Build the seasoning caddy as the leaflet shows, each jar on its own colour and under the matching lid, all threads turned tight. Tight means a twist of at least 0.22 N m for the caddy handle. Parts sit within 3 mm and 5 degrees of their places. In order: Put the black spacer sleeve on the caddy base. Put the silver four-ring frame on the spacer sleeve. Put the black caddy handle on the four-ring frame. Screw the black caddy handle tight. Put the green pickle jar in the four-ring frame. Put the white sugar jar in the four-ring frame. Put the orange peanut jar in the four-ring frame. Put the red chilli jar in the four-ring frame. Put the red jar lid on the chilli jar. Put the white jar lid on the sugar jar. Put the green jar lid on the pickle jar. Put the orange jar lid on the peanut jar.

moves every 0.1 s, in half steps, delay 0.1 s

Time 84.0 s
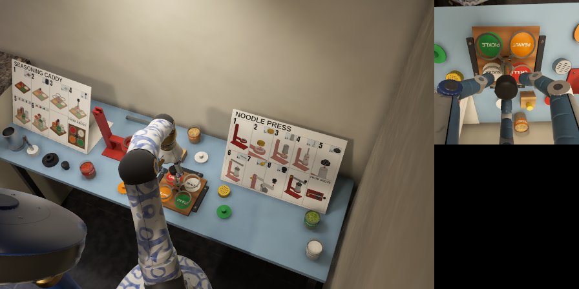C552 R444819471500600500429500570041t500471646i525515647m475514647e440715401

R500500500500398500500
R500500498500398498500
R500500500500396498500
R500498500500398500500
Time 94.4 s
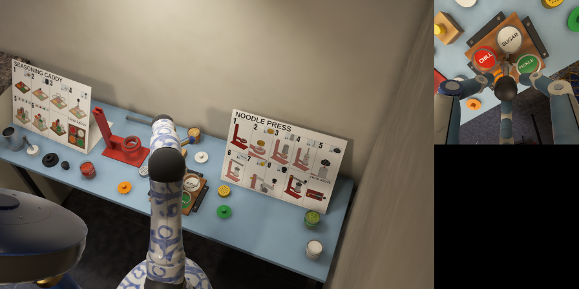C552 R443820470501600500501500400041t500471647i525515647m475514647e456716402

hold
Rt500504500i498498500m503499500
Rt500506500i496497500m504498500
Rt500506500i496497500m504498500
Rt500506500i495497500m504498500
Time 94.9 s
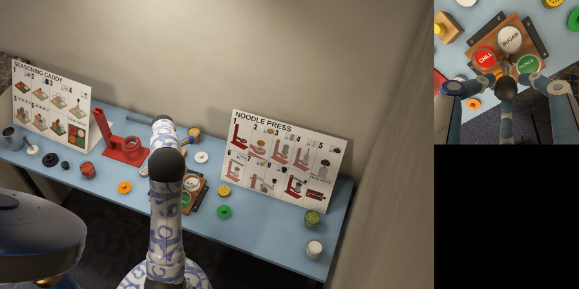C552 R443820470500600500500500400035t500475647i523513647m478513647e456716402

Rt500501500i495497500m504498500
Rt500507497i493496497m507496497
Rt500514493i485491491m516491491
R502500500500508500500t500518491i481489488m520488488
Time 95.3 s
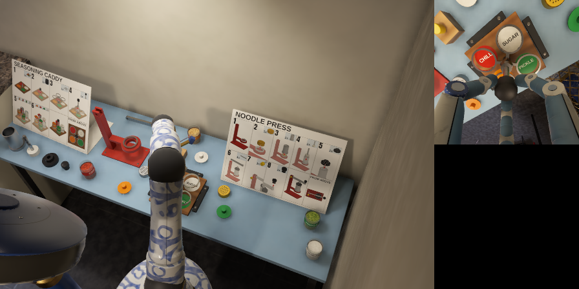C552 R443820470500600500500500400028t500477647i519511646m481511646e456716402

R500498500500544502500t500516492i483490490m518489490
R500498500500582502500t500517492i481489489m519487489
R500498500500598500500t500519491i479488487m521486487
R500498500500600500500i478487487
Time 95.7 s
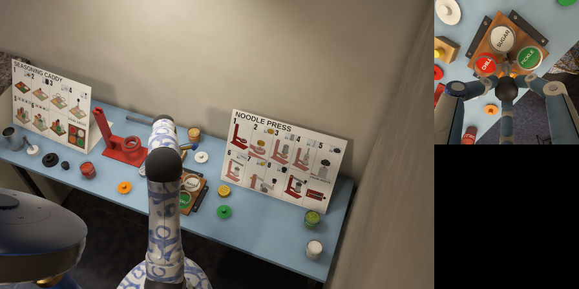C552 R443820470500600500450500414027t500478646i519511646m482512646e453715402

R500498500500602500500
R500498500500602500500
R500498500500602500500m521485487
R500498500500602500500
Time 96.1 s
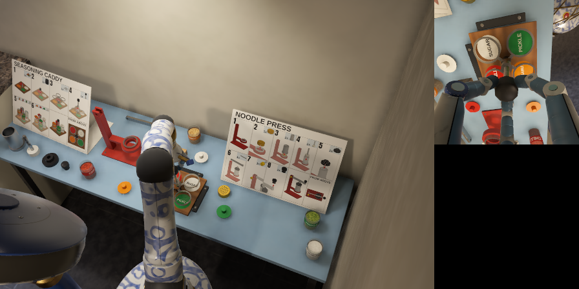C552 R443820470500600500403500475027t500478646i518511646m482512646e448715401

R500498500500602500500
R500498500500602502500
R500496500500602502500
R500496500500602500500e471500499
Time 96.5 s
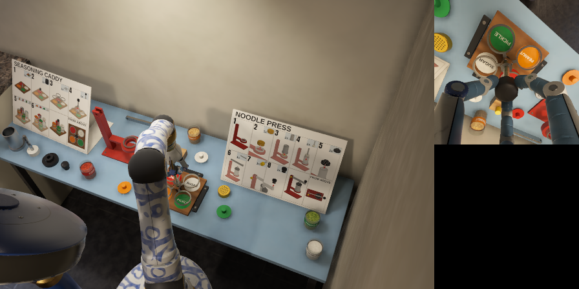C552 R443820471500600500414500551027t500478646i518511646m482511646e444715401

R500498500500602500500
R500498500500600500500
R500496500500602500500
R500496500502602500500
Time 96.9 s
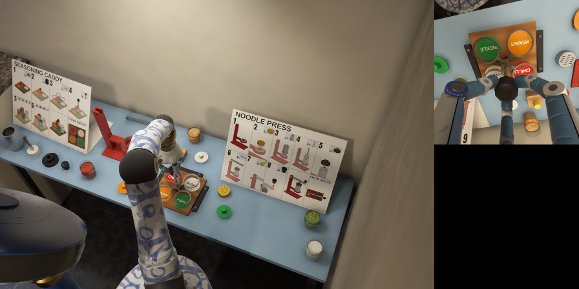C552 R443820471500600499476501597027t500478646i518511646m482511646e438716401

R500496500502602500500
R500496500500602500500
R500498500500600500500
R500498500502600500500e470506497
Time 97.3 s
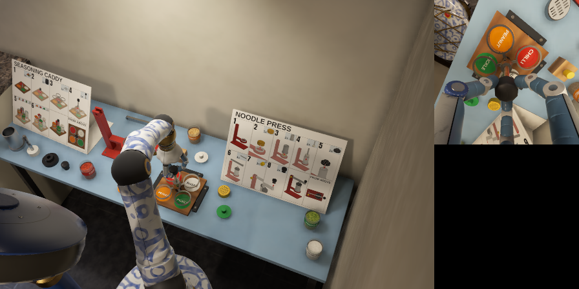C552 R443820471500600500552500586027t500478646i518511646m482511646e433717401

R500496500502602500500
R500496500500602500500i479488487m520484487
R500498500500602500500
R500496500502602500500
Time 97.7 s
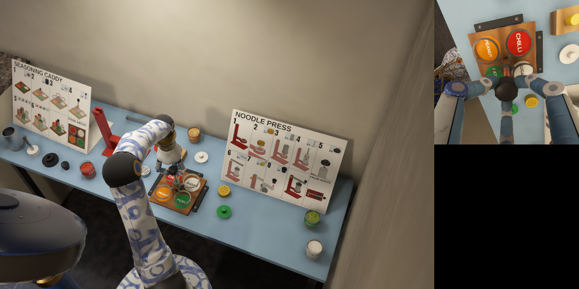C552 R443820471500600500597500523027t500478646i518511646m481511646e426719401

R500496498502602500500
R500498498500602500500
R500496500500602500500e465516502
R500496500500600500500
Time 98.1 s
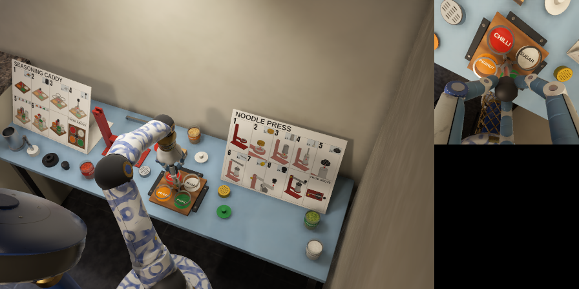C552 R443820471500600500585500447027t500478646i518511646m481511646e420721402

R500498500500602500500
R500498500500602500500
R500498500500602498500
R498498500500602498500i480486487m521484486
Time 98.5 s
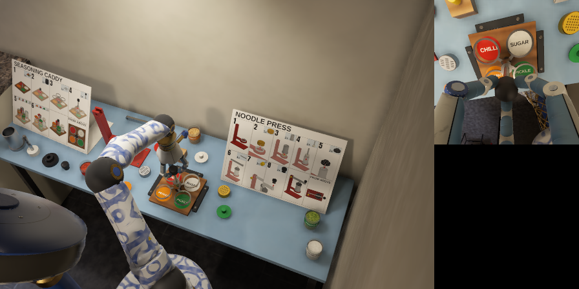C552 R443820471500600500522500402027t500478646i518511646m481511646e413725402

R500498500502602500500
R500498500502594500500e469524503
R500496500500558500500
hold
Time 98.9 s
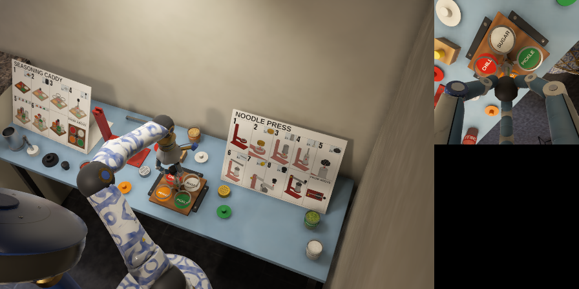C552 R443820471500600500459500409027t500478646i518510646m481511646e407730402

R502498500
R502498500500500500500
Rt500515494i484490492m516488491
Rt500505498i494496497m506496497
R498496501t500499500i501500500m499500500
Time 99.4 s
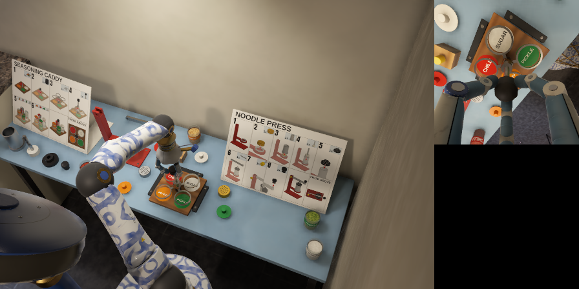C552 R443820471500600500458500409028t500478647i519511646m481511646e407730403

Rt500499500i501501500m499500500
Rt500498500i501501500m498500500
Rt500498500i501501500m498501500
R500500500500494500500t500496499i502501499m497502499
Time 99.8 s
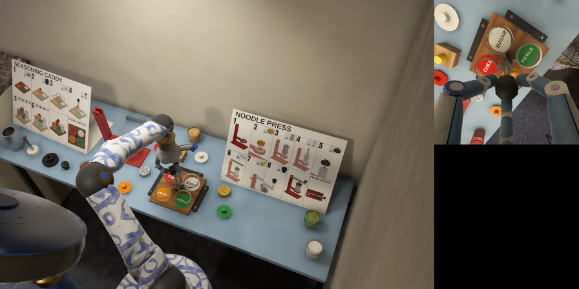C552 R443819471500600500458500409033t500475647i521512646m479512646e407730403

R500500500500456500500i502501499m497502500
R500500498500416500500t500498500m498501500
R502500499500400500500
R500500500500398498500i501501501m499501501
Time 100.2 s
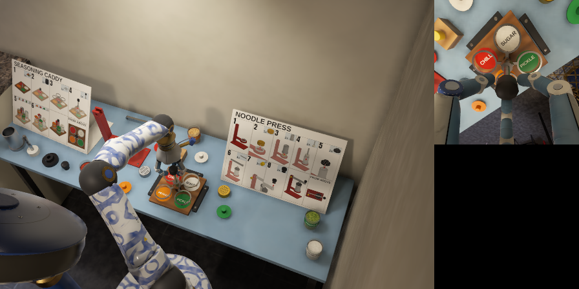C552 R443820471500600500510500400038t500472646i523513645m477513646e412726402

R500500500500398498500t500499500i501501501
R500498500498398500500i502501501m498501501
R500498500498398500500
R500500500500398500500m499500500e525486498
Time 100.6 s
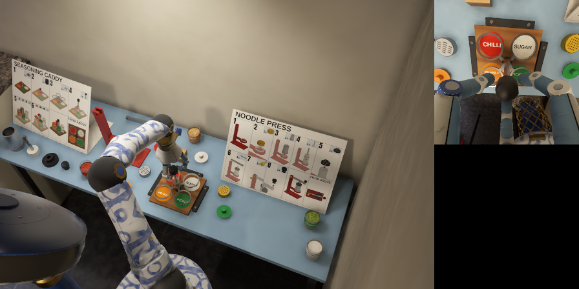C552 R443820471500600500578500437041t500471646i525514646m475514647e419722402

R500500498500400500500
R500500498500400500500
R502498500500398500500
R502498500500398500500
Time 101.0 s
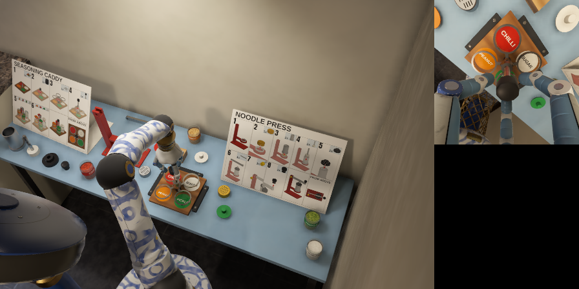C552 R443820471500600500599500511041t500471646i525514647m475514647e425719401

R500500500500398500500
R500500500500398500500
R500498500500398500500
R500500500498398500500
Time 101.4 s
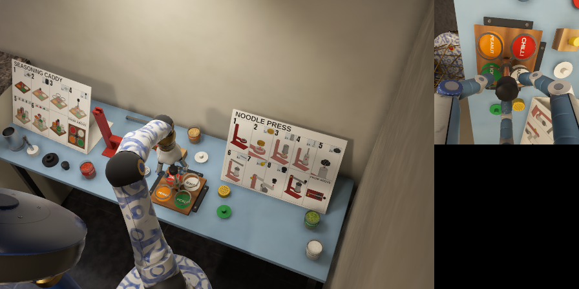C552 R443820471500600500562500579041t500471646i525514647m475514647e432716401

R500500500498400500500e518498500
R500500500500400500500
R500500500500398500500
R502500500500398500500
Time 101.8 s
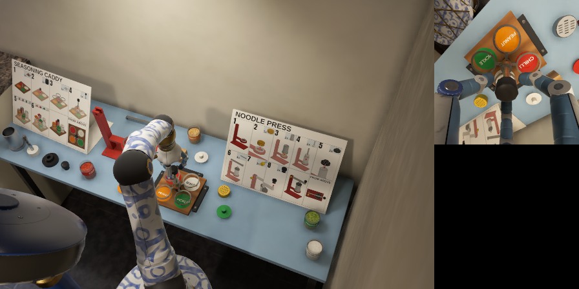C552 R443820471500600500488500599041t500471646i525514647m475514647e437716401

R502500500500400500500
R500498498500398498500
R500498500500398498500
R500500500500398500500
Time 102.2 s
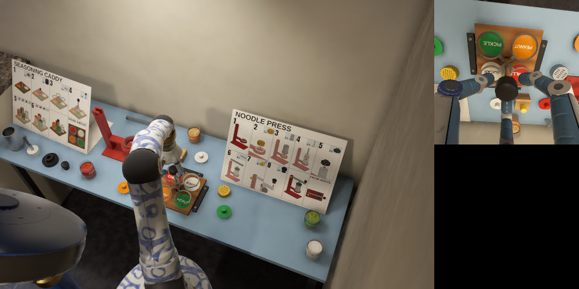C552 R443820471500600500421500561041t500471646i525514647m475514647e442715401

R500502500500398500500
R500500498500400500500
R500500500500400498500e516500502
R500500500500398498500
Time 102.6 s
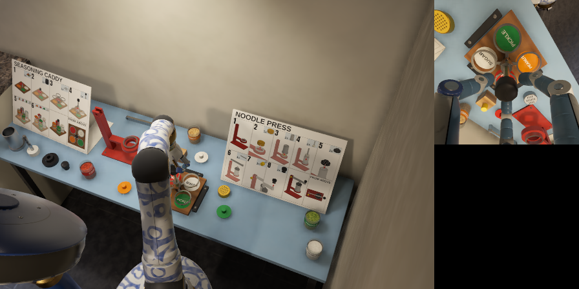C552 R443820471500600500401500487041t500471646i525514647m475514647e447715401

R500500500500398500500
R502500499500398500500
R502500500500398498500
R500498500500398498500
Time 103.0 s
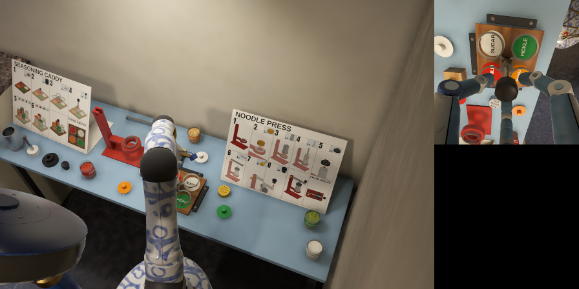C552 R443820471500600500440500420041t500471646i525514647m475514647e453715402

R500498500500400500500
R500500500500406500500e516502502
R500500500500442500500
R500500500500482500500
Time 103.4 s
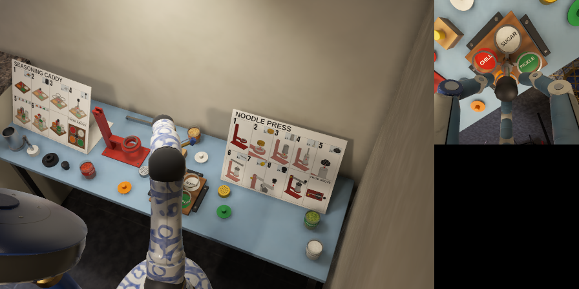C552 R443820471500600500500500400041t500471646i525514647m475514647e456716402

hold
R500500500500500500500
hold
Rt500502500i498499500m503499500
Rt500504500i496498500m505498500
R498500500t500504500
Rt500504500i496498500m504497500
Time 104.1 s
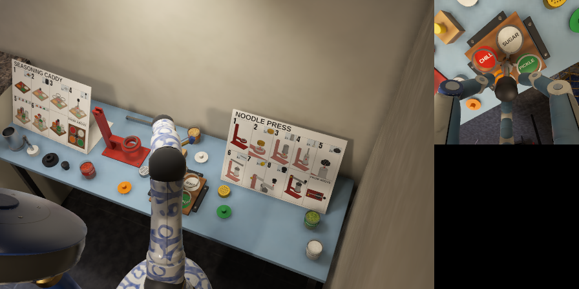C552 R443820471500600500501500400036t500474646i523513647m478513647e456716402

Rt500504500i496498500m504497500
Rt500504500i496498500
Rt500503499i495497498m505497498
R500500500500502500500t500511495i485492492m515491492
R500500500500508500500t500518491i477487486m524486485
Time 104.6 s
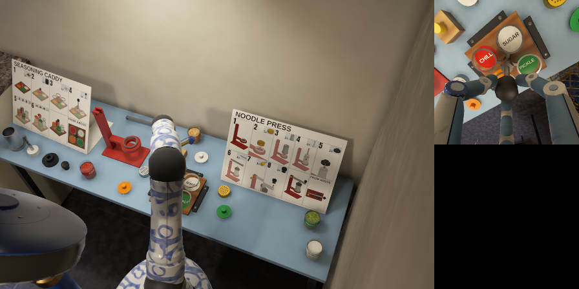C552 R443820471500600500500500400030t500477647i520511647m481511647e456716402

R500500500500542500500t500517492m522487486
R500498500500582500500t500517492m522487486
R500498500500598500500t500518491i476487486m523486485
R500498500500600502500m523485485
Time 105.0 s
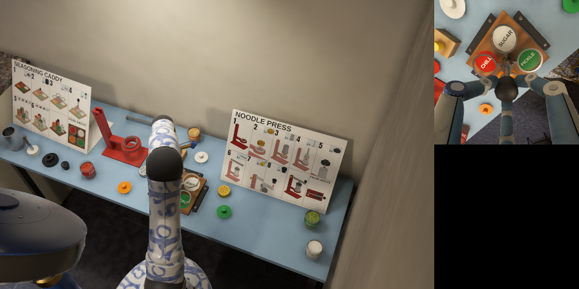C552 R443821471500600500459500409027t500478646i519510646m482511646e453715402

R500498500500602502500t500519491i475487485
R500498498500602500500m524485485
R500498498500600500500
R500496500500600500500
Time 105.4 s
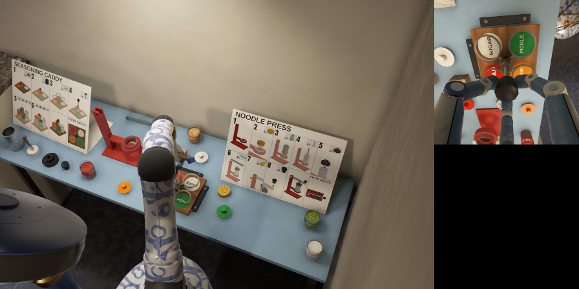C552 R443821471500600500407500464027t500478646i519511646m482511646e448715402

R500496500500602500500
R500498500500602502500
R500496500500602502500
R500496500500602500500e470502497
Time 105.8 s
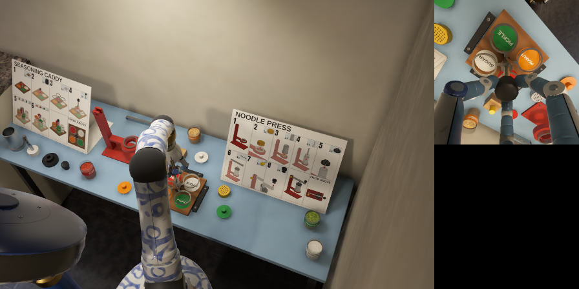C552 R443821471500600500409500541027t500478646i519511646m482511646e444715402

R500496500500600500500
R500496500502600500500
R500498500502602500500
R498496500500602500500
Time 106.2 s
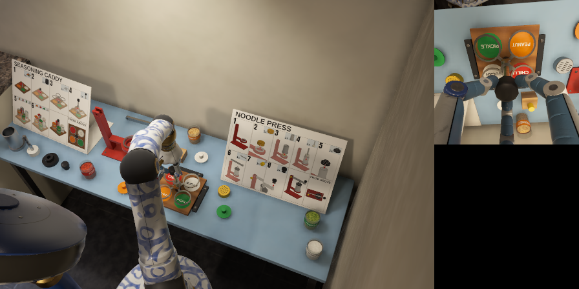C552 R443821471500600500464500593027t500478646i519511646m482511646e438716401

R498496500500600502500
R500498498502600500500t500518491m523484485
R500498498500602500500
R500496500500602500500
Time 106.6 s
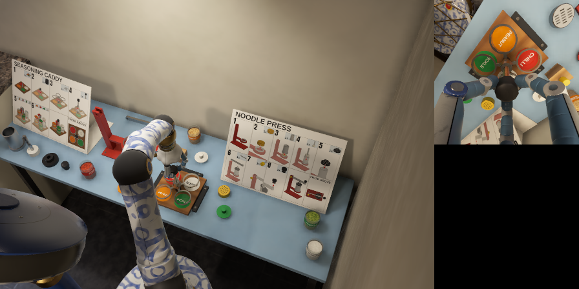C552 R443821471500600500541500591027t500478646i519511646m482511646e433717401

R500496500502600500500e469506499
R500496498502600500500
R500496500500602500500
R500496500500598500500
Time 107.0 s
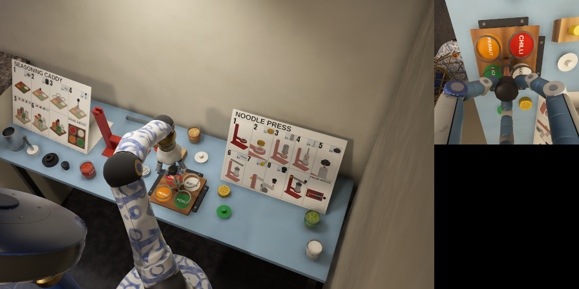C552 R443820471500600500593500536027t500478646i519511646m482511646e426719402

R500498500502580500500
R500498500502560500500
R500496500500552500500
R500496500500552500500
